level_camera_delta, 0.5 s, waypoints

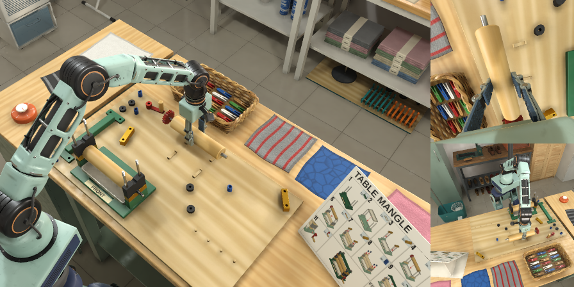R -30 1152 933, 1 100 0, -65 0 -76, 48. Base. Camera 1253, 3 79 61, 100 -3 0

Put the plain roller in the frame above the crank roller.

R361373433500500500490 B500500500
